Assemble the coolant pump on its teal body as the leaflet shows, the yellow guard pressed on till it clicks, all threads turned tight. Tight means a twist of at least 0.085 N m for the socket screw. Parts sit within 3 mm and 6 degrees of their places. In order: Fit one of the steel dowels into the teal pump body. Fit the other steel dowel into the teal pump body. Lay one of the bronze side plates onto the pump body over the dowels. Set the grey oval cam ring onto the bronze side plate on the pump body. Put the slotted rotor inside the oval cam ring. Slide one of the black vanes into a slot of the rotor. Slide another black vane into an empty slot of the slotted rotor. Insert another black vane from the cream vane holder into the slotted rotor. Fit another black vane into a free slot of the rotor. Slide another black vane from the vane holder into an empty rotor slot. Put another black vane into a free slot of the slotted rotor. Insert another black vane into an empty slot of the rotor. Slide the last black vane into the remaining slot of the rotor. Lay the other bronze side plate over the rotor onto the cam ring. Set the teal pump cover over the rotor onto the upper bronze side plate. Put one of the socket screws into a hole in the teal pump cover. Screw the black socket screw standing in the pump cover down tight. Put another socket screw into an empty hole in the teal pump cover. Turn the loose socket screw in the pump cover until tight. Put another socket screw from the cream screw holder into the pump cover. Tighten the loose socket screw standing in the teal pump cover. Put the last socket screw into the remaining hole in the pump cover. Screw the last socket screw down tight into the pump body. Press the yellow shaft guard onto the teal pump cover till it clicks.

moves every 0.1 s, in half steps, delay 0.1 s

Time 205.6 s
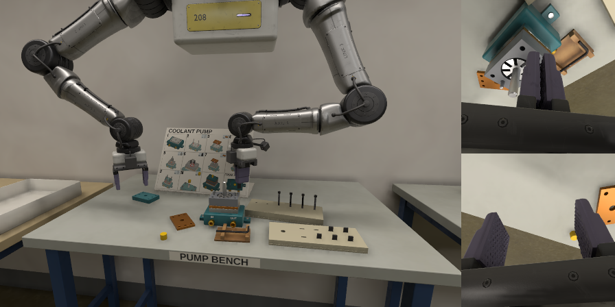C512 R419568435500600500589500546072e357469448 L503565435500600500550500413003e582508416

L470532515500476502500
L489522504500484500500
L498506501
hold
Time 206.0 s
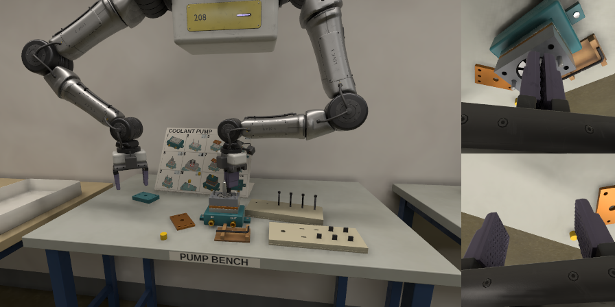C512 R419568435500600500589500546072e357469448 L499569437500600500560500420003e578510420

hold
L500504500
L499508498
hold
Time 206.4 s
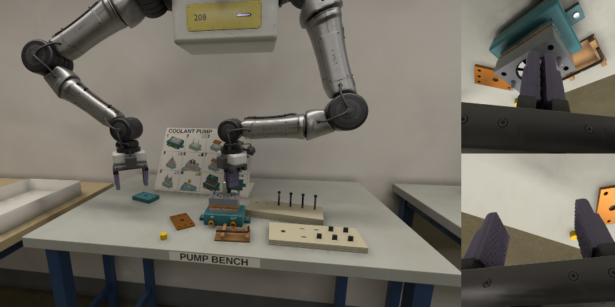C512 R419568435500600500589500546072e357469448 L499570437500600500559500420003e578510420

L500504500
L502504500
L500506500
hold
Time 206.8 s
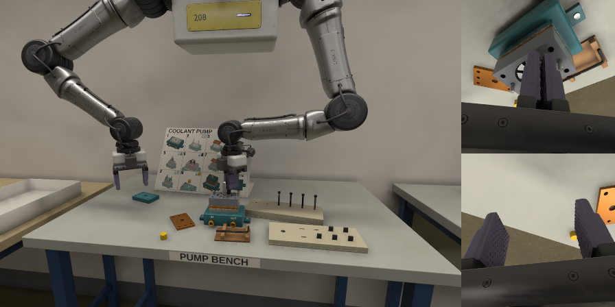C512 R419568435500600500589500546072e357469448 L499571437500600500559500420003e578510420

hold
hold
L500506500
L500514500
L500518500
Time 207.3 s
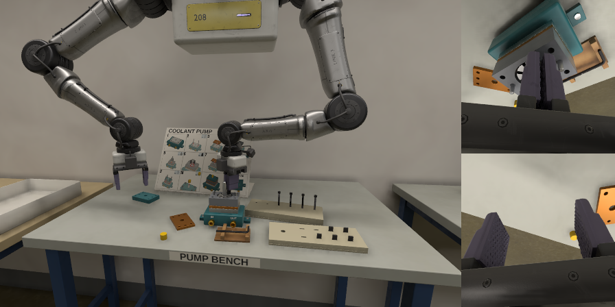C512 R419568435500600500589500546072e357469448 L499572437500600500559500420003e578510420

L500516500
L500510500
hold
hold
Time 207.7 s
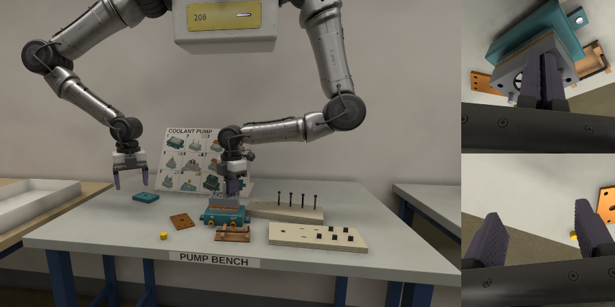C512 R419568435500600500589500546072e357469448 L499575437500600500559500420003e577510421

hold
L500500500500500500512
hold
hold
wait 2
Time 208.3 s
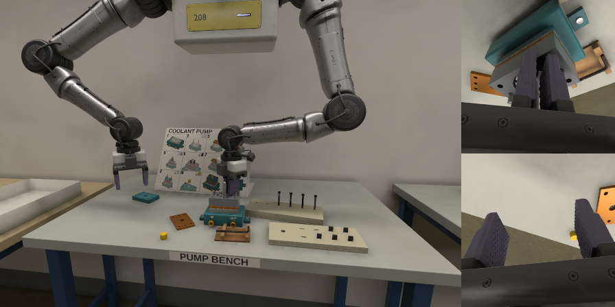C512 R419568435500600500589500546072e357469448 L499575437500600500559500420015e577510421

hold
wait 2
L500488500
L500474500
L500462500
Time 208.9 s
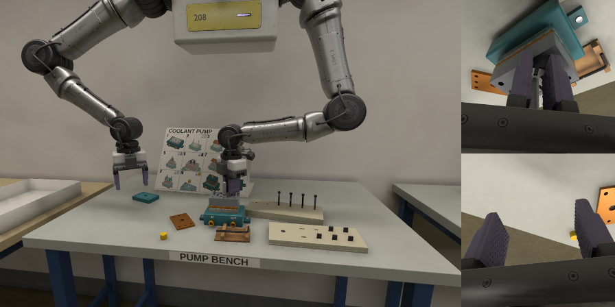C512 R419568435500600500589500546072e357469448 L499572437500600500559500419015e578510421

L505458497500502500500
L531470481500512500500e532484471
L561490459500524500500e555470451
L581510445500530500500e568460446
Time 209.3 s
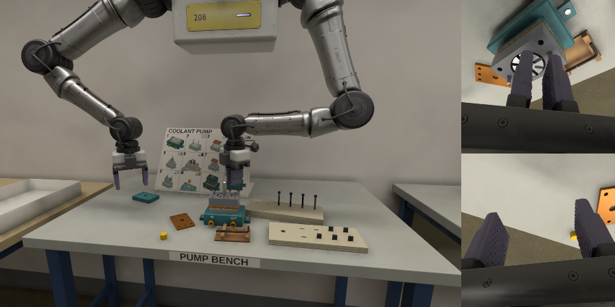C512 R419568435500600500589500546072e357469448 L506566433500600500552500414015e584507415

L585522444500532500500
L585528444500530500500
L586530442500530500500
L585530444500530500500
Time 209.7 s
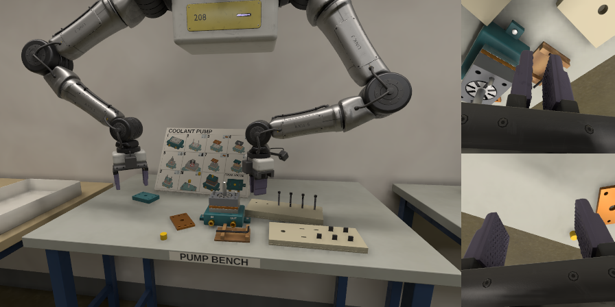C512 R419568435500600500589500546072e357469448 L524572421500600500531500405015e599497406

L587532445500530500500
L585532444500530500500e545450467
L585532444500530500500
L581532445500530500500
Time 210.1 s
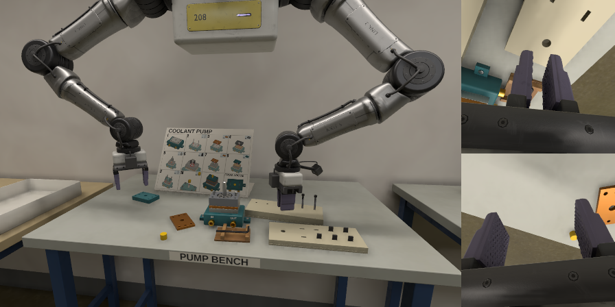C512 R419568435500600500589500546072e357469448 L542578408500600500508500400015e609486400

L575536452500530500500
L556536462500532500500
L537532474500528500500
L517518488500518500500
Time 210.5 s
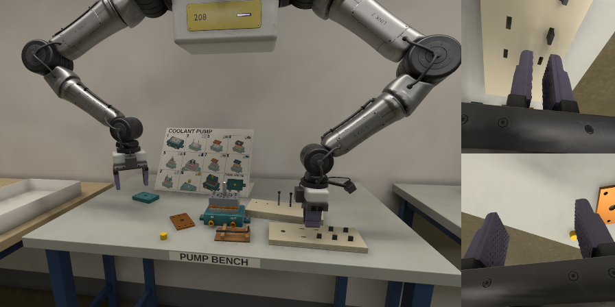C512 R419568435500600500589500546072e357469448 L555586400499600500486500401015e612481396

hold
L500500500
hold
hold
L499504498
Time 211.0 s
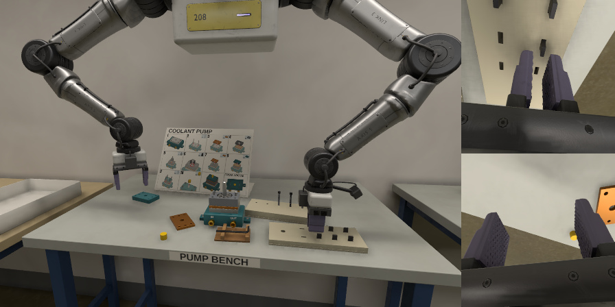C512 R419568435500600500589500546072e357469448 L556587400500600500483500401015e612481396

L499508496
L499512496
L500514498
L500516500
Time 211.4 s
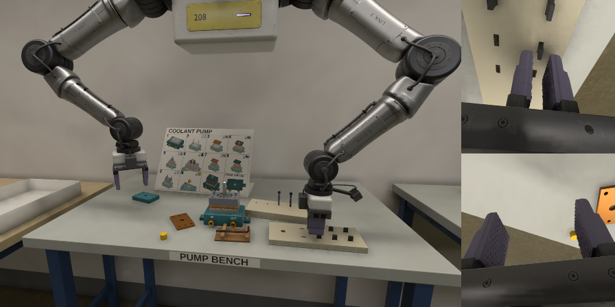C512 R419568435500600500589500546072e357469448 L556589399500600500483500401015e611482396

L500514500
hold
L500502500
L500500500500500500485
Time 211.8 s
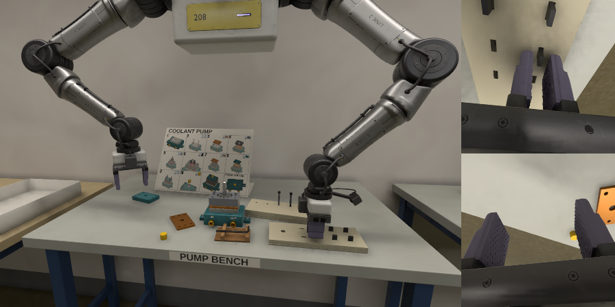C512 R419568435500600500589500546072e357469448 L555591399500600500483500401015e610483396

hold
hold
hold
hold
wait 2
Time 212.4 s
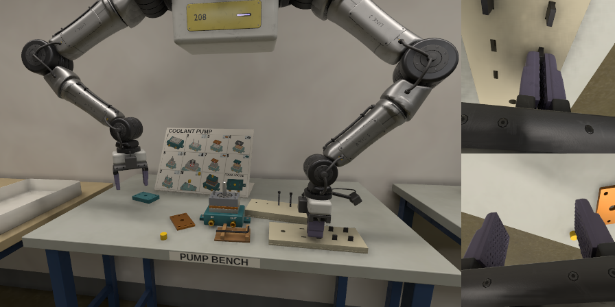C512 R419568435500600500589500546072e357469448 L555591399500600500483500401003e610483396

hold
L500492500
L500484500
L500474500
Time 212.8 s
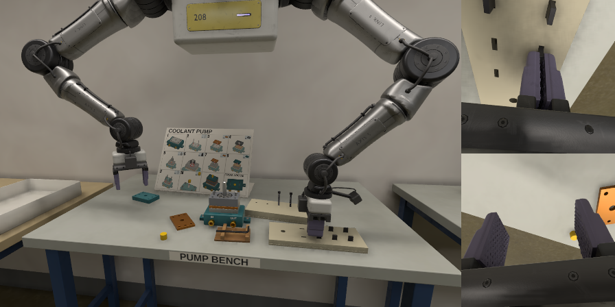C512 R419568435500600500589500546072e357469448 L556589399500600500483500401003e611482396

L496464501
L481452510e511484490
L462440520
L444434528
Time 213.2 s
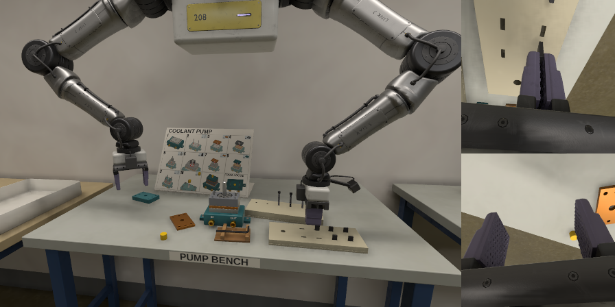C512 R419568435500600500589500546072e357469448 L551579401499600500483500401003e613479394

L432434533
L426436536500498500500
L423436537
L425436538
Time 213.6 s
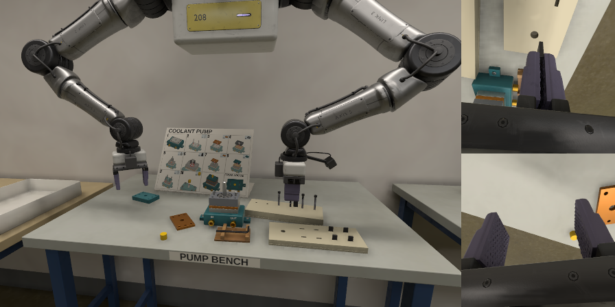C512 R419568435500600500589500546072e357469448 L537565408500600500484500401003e609483393

L425436538e450530486
L425438540e440534484
L425438538
L425436538
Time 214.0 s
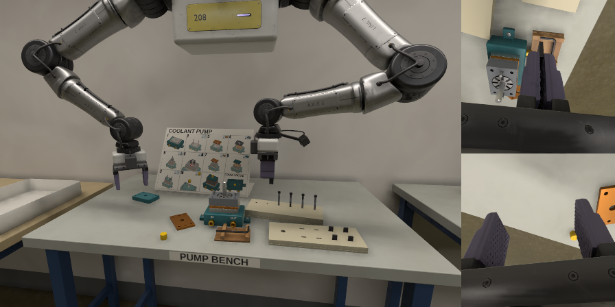C512 R419568435500600500589500546072e357469448 L521551417499600500484500401003e597490391

L425436538
L425438538
L423440537
L420452541500498500500
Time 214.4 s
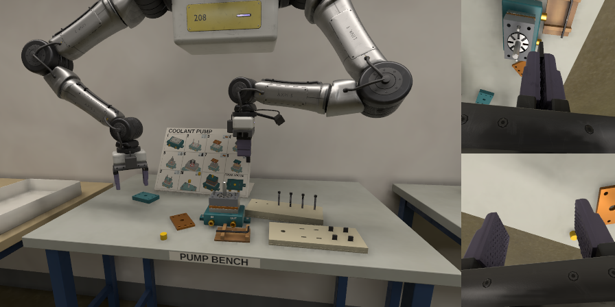C512 R419568435500600500589500546072e357469448 L505537425500600500484500401003e579498391

L420472541
L432520535
L446566526e452516521
L465592518
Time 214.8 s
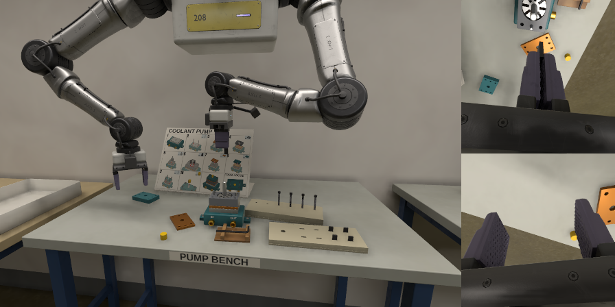C512 R419568435500600500589500546072e357469448 L490540432500600500485500401003e562504396

L479600509
L492602506
L497596503
L500578500
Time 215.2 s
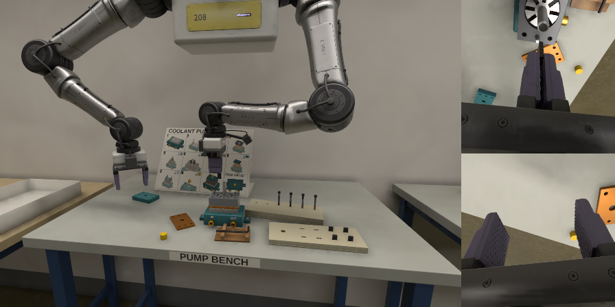C512 R419568435500600500589500546072e357469448 L486561434500600500485500401003e561507401

L500556498
L502530499
hold
hold
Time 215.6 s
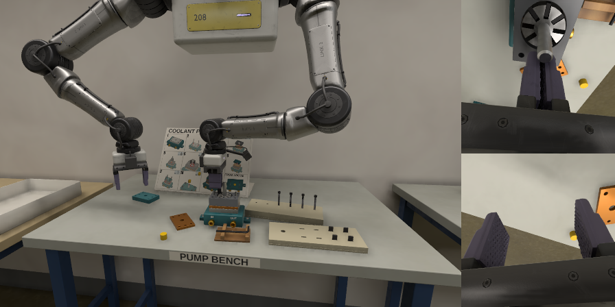C512 R419568435500600500589500546072e357469448 L487569434499600500485500401003e561508403

L500500500
hold
L500504500
L500506500
L500506500
L500504500
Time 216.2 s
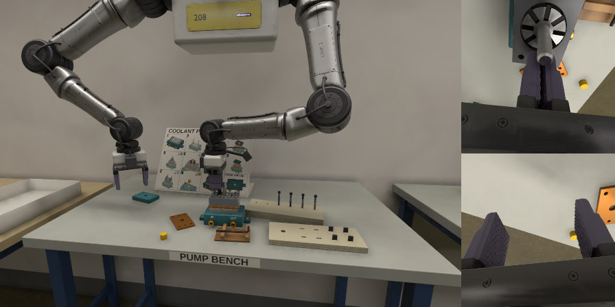C512 R419568435500600500589500546072e357469448 L487570434499600500485500401003e561508403

L500504500
L500504500
hold
hold
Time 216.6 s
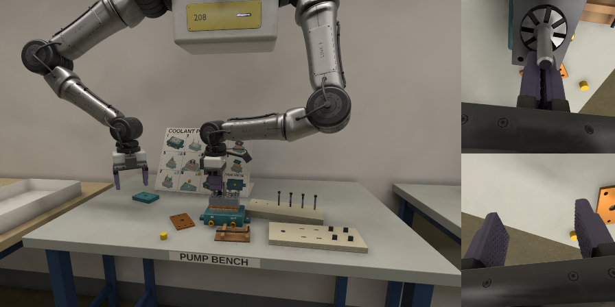C512 R419568435500600500589500546072e357469448 L487571434500600500485500401003e561508403

hold
L500502500
L500504500
L500504500
hold
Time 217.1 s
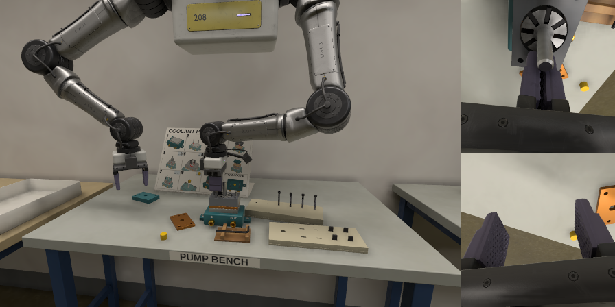C512 R419568435500600500589500546072e357469448 L487571434499600500485500401003e561508403

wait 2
L500500500500498500512
hold
L500500500500500500500
hold
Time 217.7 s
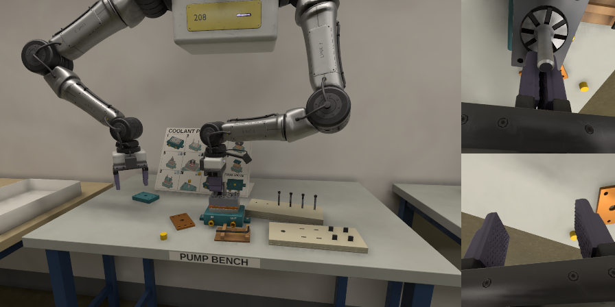C512 R419568435500600500589500546072e357469448 L486571434499600500485500401013e561508404

hold
hold
hold
hold
L500488500e498496491
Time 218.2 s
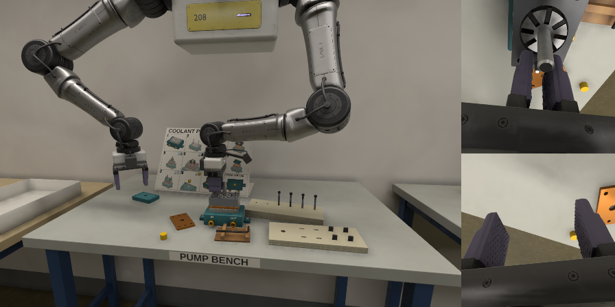C512 R419568435500600500589500546072e357469448 L486571434499600500485500401015e561508404

L500476500
L500462498
L507456497
L535466490
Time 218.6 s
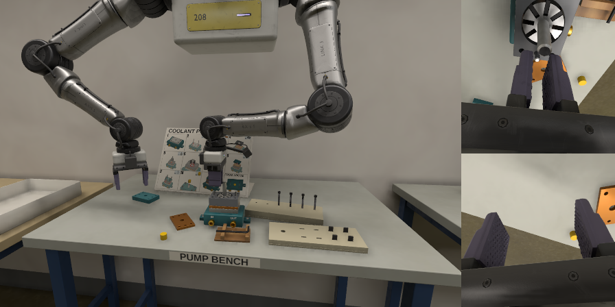C512 R419568435500600500589500546072e357469448 L487564434499600500485500401015e562507401

L566484481
L588502474
L595514471e589468478
L598520470
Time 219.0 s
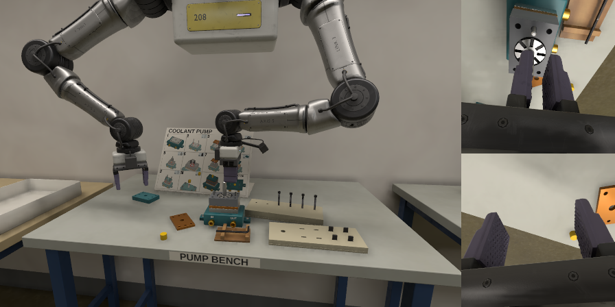C512 R419568435500600500589500546072e357469448 L504563429499600500485500401015e578502397

L598522470
L597522472500502498500
L595522471
L595522471e577452498
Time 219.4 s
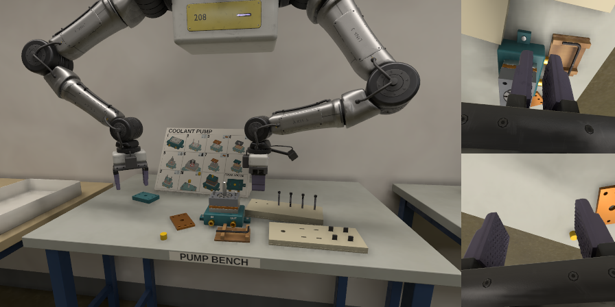C512 R419568435500600500589500546072e357469448 L525568422500600500484500401015e597493396

L597524472e572450499
L596522469e569450504
L596522469e564452507
L595526471e557454510
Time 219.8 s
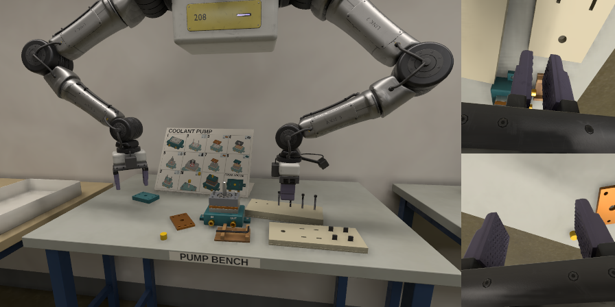C512 R419568435500600500589500546072e357469448 L545573416500600500484500401015e611482397

L593530473e547458509
L587538473e535468508
L575544477500502500500e520482509
L551546485e505498505
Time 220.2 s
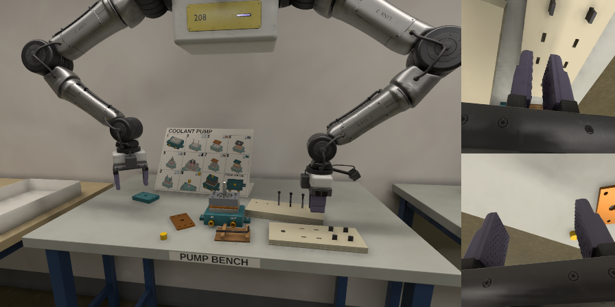C512 R419568435500600500589500546072e357469448 L564581410500600500484500401015e619476398

L526542494
L507526497
hold
hold
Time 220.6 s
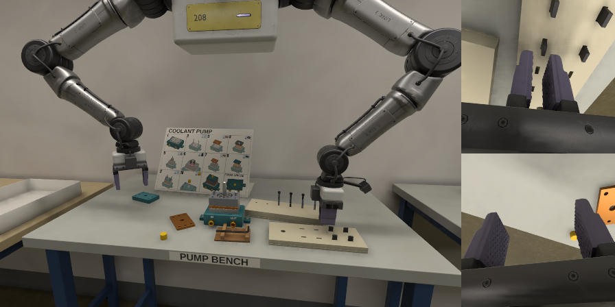C512 R419568435500600500589500546072e357469448 L567587409500600500483500401015e618477399

hold
L499504496
L499508494
L499512496
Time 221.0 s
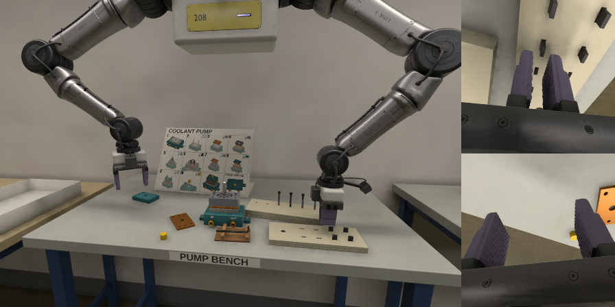C512 R419568435500600500589500546072e357469448 L567588408500600500483500401015e618478399

L500514500
L500516500
L500514500
L500508500
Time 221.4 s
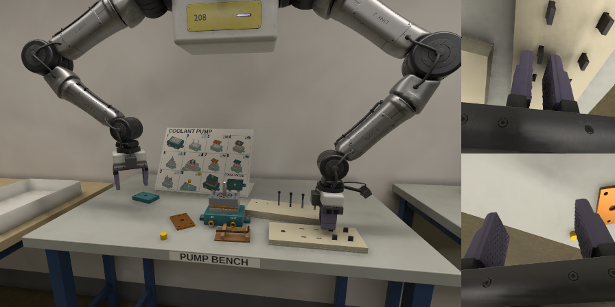C512 R419568435500600500589500546072e357469448 L567591408500600500483500401015e616479399

hold
hold
L500500500500500500485
hold
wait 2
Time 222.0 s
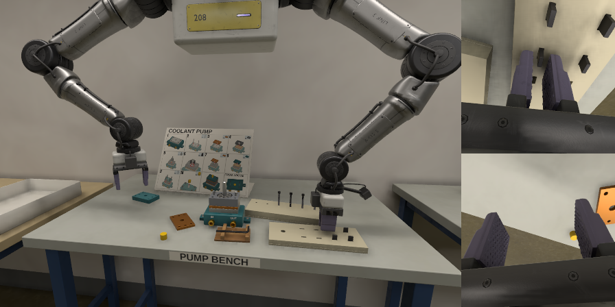C512 R419568435500600500589500546072e357469448 L567591408500600500483500401011e616480399

hold
hold
hold
hold
L500492500
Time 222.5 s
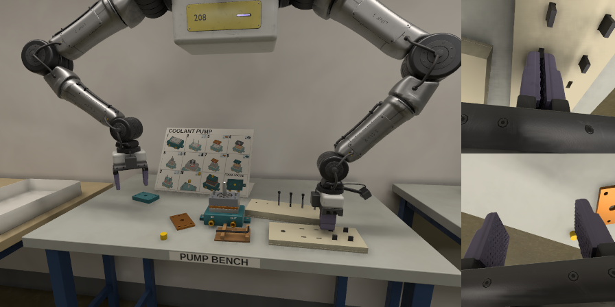C512 R419568435500600500589500546072e357469448 L567591408500600500483500401003e616480399

L500482500
L500474500
L496466501500498500500
L474452506500492500500
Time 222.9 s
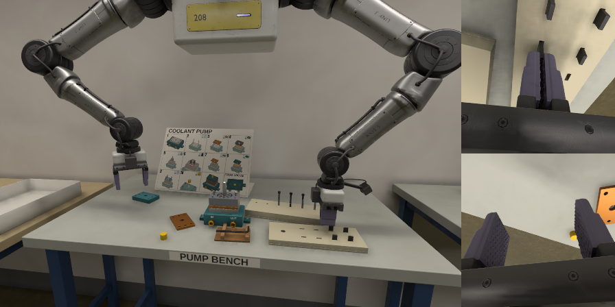C512 R419568435500600500589500546072e357469448 L567586408500600500484500401003e619477399

L448442512500484500500
L424440519500480500500e489510495
L411442522500478500500e475522492
L404446522500478500500e465534494
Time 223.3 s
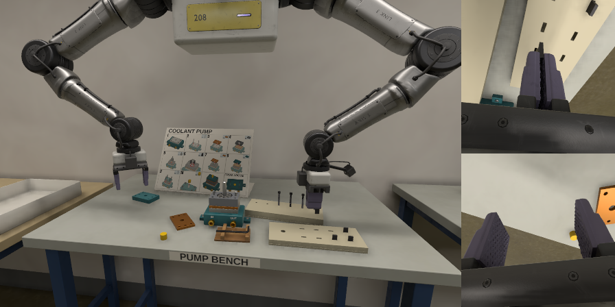C512 R419568435500600500589500546072e357469448 L553573412500600500498500400003e617478398

L403448526500478500500e456542496
L403448526500478500500e448546496
L404446524500478500500e441546496
L404446524500480500500e434550499
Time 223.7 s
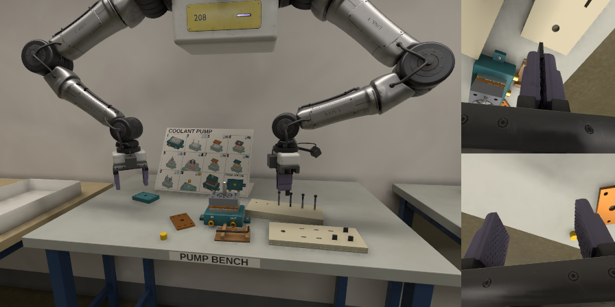C512 R419568435500600500589500546072e357469448 L532561417500600500514500401003e606487397

L404448524500480500500e426550501
L404448524500478500500e419550503
L404448524500478500500e412550508
L401454526500480500500e405550512
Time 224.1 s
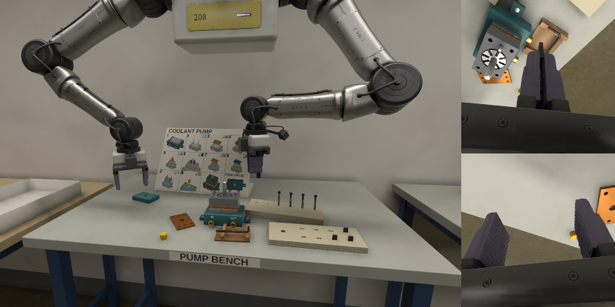C512 R419568435500600500589500546072e357469448 L511550423500600500530500405003e589498398

L401468526500480500500e401546520
L408508523500478500500e411538528
L421550520500478502500
L447582514498478501500
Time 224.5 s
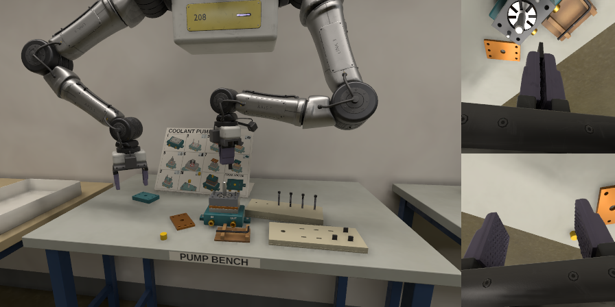C512 R419568435500600500589500546072e357469448 L492551428500600500545500411003e570507404

L471594508500480502500
L491584502500480502500
L500562500500480500500
L502532500500488500500
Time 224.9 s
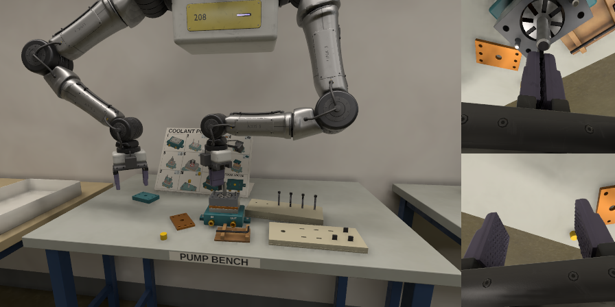C512 R419568435500600500589500546072e357469448 L488568429500600500558500419003e567510412

L500510500
hold
hold
L502504500
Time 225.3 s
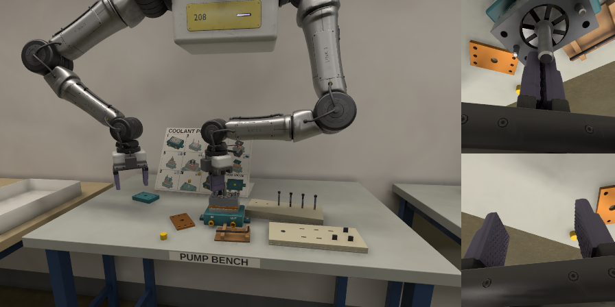C512 R419568435500600500589500546072e357469448 L488569429500600500559500419003e567510412

L500508500
L500508500
L500504500
L500504500
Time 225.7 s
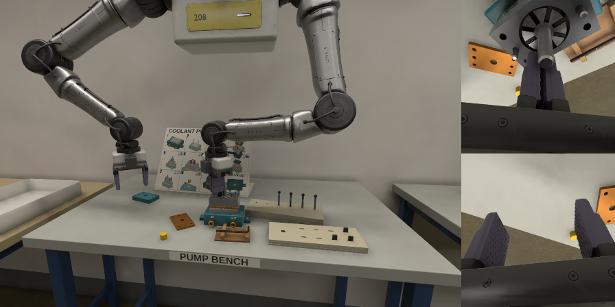C512 R419568435500600500589500546072e357469448 L488570429500600500559500419003e567510413

L500504500
L500502500
hold
hold
L500508500e497500493
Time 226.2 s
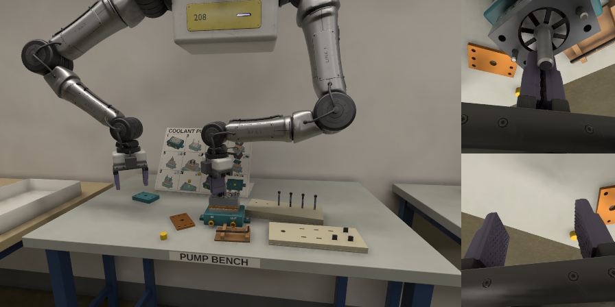C512 R419568435500600500589500546072e357469448 L488571429500600500559500419003e567510413

L500516500
L500518500
L500516500
L500510500
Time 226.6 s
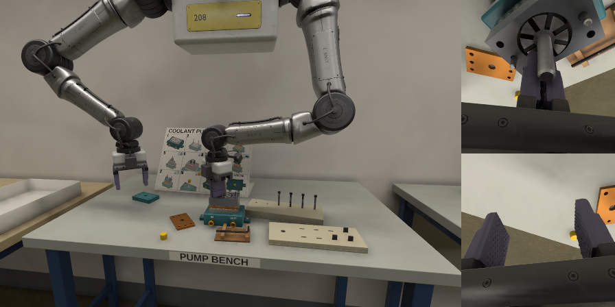C512 R419568435500600500589500546072e357469448 L488574429500600500559500419003e566510412

hold
hold
L500500500500500500512
hold
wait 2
